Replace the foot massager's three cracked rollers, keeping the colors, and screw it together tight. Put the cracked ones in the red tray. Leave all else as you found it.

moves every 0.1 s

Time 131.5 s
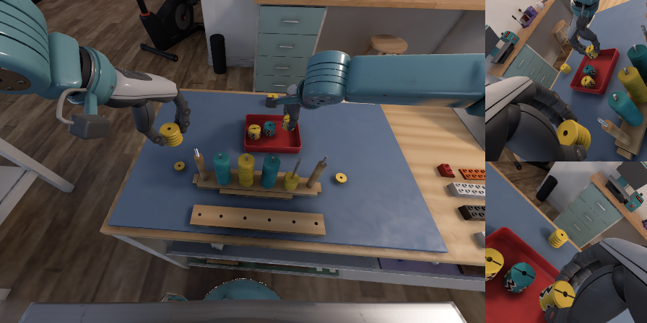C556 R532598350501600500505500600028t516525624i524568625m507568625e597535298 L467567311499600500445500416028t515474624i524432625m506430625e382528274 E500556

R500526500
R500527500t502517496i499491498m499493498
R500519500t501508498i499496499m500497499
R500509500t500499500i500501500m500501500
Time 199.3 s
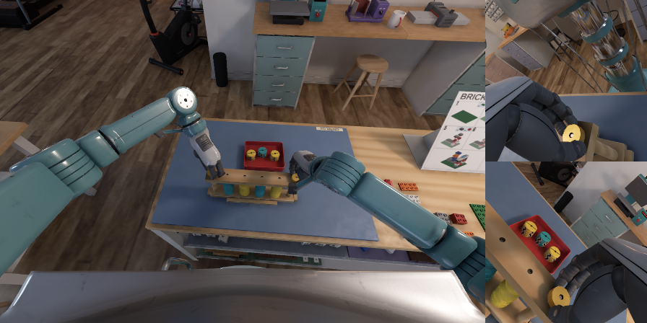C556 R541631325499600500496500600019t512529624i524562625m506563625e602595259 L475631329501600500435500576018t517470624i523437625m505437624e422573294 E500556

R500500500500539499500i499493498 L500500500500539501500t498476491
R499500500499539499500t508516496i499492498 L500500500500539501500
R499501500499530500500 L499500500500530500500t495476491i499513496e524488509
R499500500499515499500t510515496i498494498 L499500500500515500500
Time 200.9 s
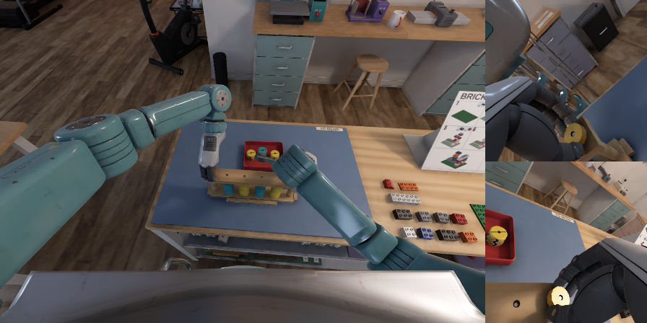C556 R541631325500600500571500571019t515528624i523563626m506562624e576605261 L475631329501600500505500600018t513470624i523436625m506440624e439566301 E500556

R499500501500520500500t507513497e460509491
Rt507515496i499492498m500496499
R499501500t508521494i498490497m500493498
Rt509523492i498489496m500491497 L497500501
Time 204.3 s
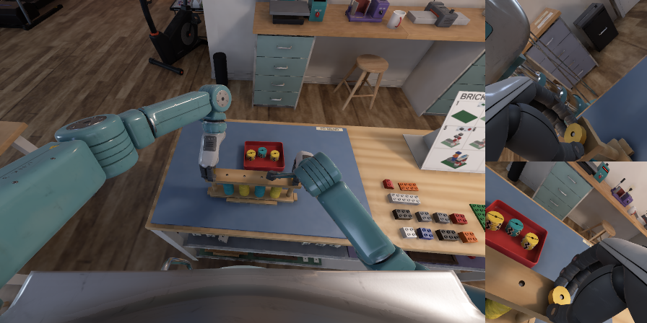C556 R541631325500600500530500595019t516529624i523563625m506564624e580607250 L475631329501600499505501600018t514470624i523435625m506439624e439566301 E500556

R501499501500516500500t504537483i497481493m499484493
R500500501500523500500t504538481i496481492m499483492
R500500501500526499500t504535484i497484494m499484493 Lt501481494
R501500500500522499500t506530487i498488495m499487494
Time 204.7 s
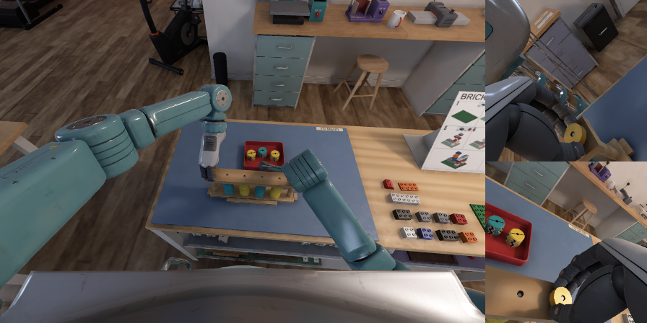C556 R540631325500600500555500583017t511530624i523560624m507565624e570608251 L476631329501600499505501600018t514470624i523435625m506439624e440566301 E500556

Rt508525491i498491497m499489496
Rt510519494i498495498m498492497
Rt510514496i499497499m499494498
Rt511511497i499498499m499495498
R502500500t510509498i499498499 L497500501500508501500
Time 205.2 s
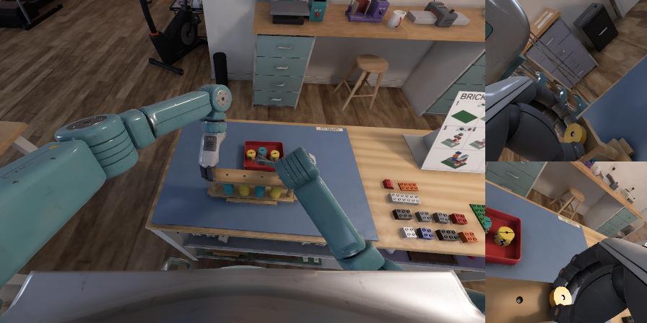C556 R540631325500600500563500578018t511530624i524561625m506566625e567609252 L475631329501600499506500600018t514470624i523435625m506439624e440566301 E500556

Rt509513496i498496498m500493497 L497500501500521501500
Rt508521493i498491497m500489496 L497500500501522500500e507493504
Rt508530488i497487495m500486494 L496500500501512500500
Rt509535485i497484494m500484493 L495500501500504500500
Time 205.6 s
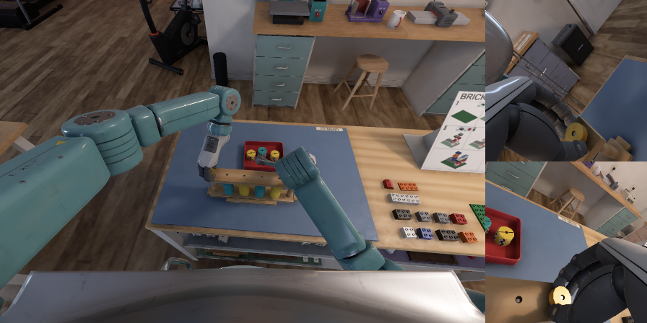C556 R540631325500600500563500578018t514530624i524561624m506564624e567609252 L476631329501600500529500596018t518471624i523435625m506441624e443564302 E500556

Lt496481494m501502499
Rt509533485
Rt508531487i496486495m499486494 Lt495482494m501501499
Rt504516495i498493498m499493497 Lt497491497i500507498m500501499
Rt500499500i500499500m500499500 Lt500499500i500500501m499500500
Rt500499500i500501500m501501500 Lt500501500i500499500m500499500
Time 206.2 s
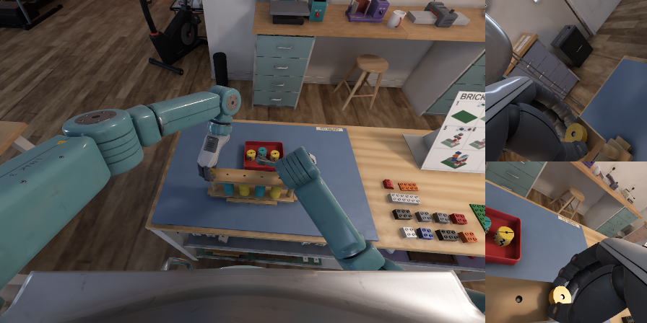C556 R540631325500600500563500578018t514530624i525562625m506565624e567609252 L476631329501600499530500596019t518472624i523434626m505440624e443564302 E500556

Rt500499500i500502500m501501500 Lt500501500i500498500m500498500
R500500500500501500500t501499500i500503500m500502500 Lt500502500i500498500m501498500
Rt501498500i500503500m500503500 Lt500502500i500497500m501497500
Rt501493500i500508500m500508500 Lt499507500i500494500m501489500
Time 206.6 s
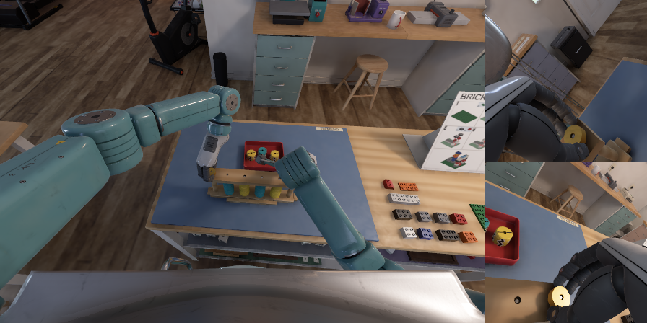C556 R541631325500600500564500577024t514527624i525565625m506567624e567609252 L475631329500600499530501595025t518474624i523432626m505437625e443563302 E500556

Rt501493500i499509500m500506500 Lt498507500i500496500m501488500
Rt501495500i499506500 Lt498504500i501497500m501489500
Rm500501501 Lm500496500
R500494500t500496500i499505501m500504501 L501494499t499503500i501496500m500497500
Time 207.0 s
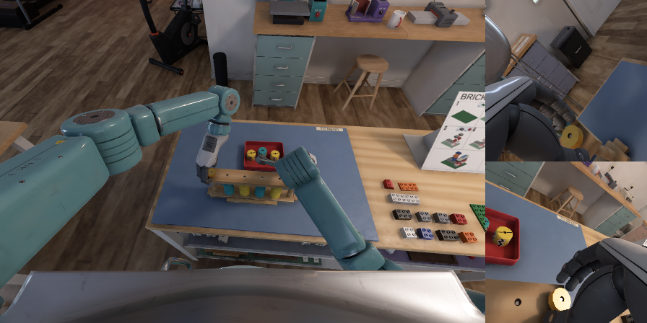C556 R541631325500600500564500577037t515521624i524572625m506573625e568609252 L475631329500600500530500595039t516480624i524428626m506424625e443563302 E500556

R500485500t500490500i499510500m500510500 L500483500500499500500t499509500i500490500m500493500e491487504
R503478500500494500500t500485500i500515500m500515500 L496477500500492500500t500514500i500485500m500488500e484484506
R508477500500485500500t500482500i500517500m500518500e521496506 L491477501500480500500t500518500i500483500m500484500e474485504
R514479499500475500500i500513500e536494501 L485479501500468500500t500514500i500487499m500487500e463487501
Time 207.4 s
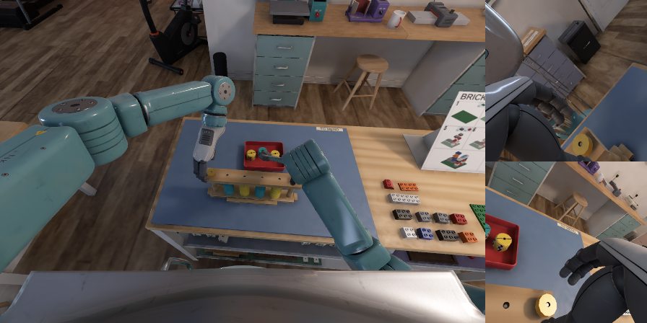C556 R542625325500600500559500581059t515510624i524584625m506584625e571608254 L474624329500600500522500598058t515489625i524416626m506416625e436558303 E500556

R519480498500465500500 L481480501500458500500e452491496
R523480498500459500500 L478481501500453500500e445495490
R524481498500456500500 L477483501499451499500i500499500
R523483498500456500500 L477484502499451499500
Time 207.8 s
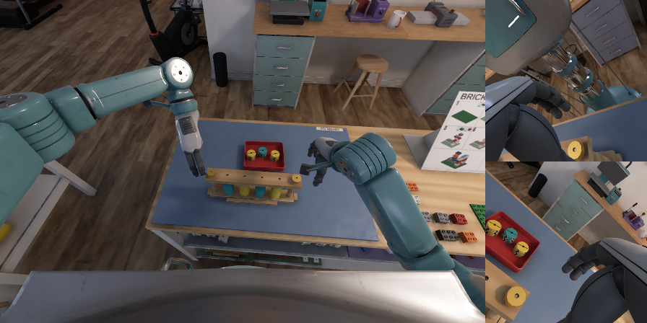C556 R551615325500600500502500600079t515499624i524594625m506594625e594602252 L464615330500600500453500588080t515501624i524406625m506406625e414555299 E500556

R522485498499458500500 L478486502500452500500
R519488498499465501500 L481488501500459500500
R514491499500474501500 L486492501499469500500
R508495499500484501500 L492495501499481500500
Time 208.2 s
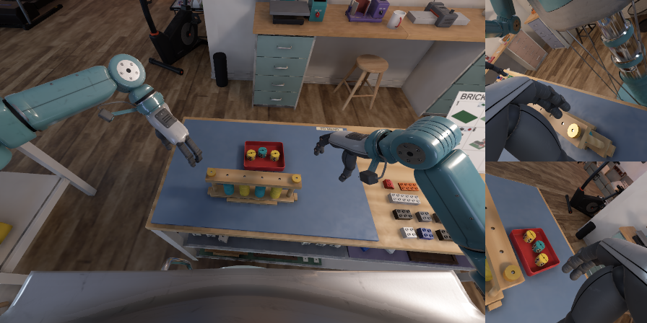C556 R559610324500600500452500588080t515499624i524594625m506594625e611590251 L456610330500600500411500546080t515501624i524406625m506406625e395555288 E500556

R504499500 L496498500500492500500
hold
hold
R500500500
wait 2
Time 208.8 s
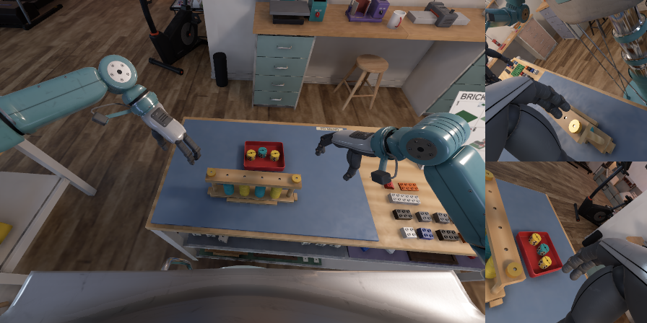C556 R560609324500600500447500585080t515499624i524594625m506594625e613589250 L455609330500600500408500540080t515501624i524406625m506406625e393554286 E500556

hold
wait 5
R500500500500499500500
hold
hold
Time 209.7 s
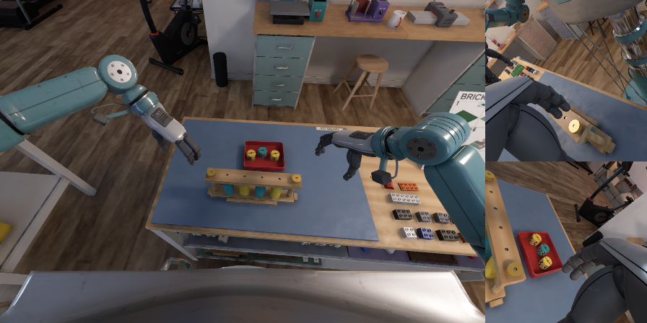C556 R560609324500600500447500585080t515499624i524594625m506594625e613589251 L455609330500600500408500540080t515501624i524406625m506406625e393554286 E500556

done
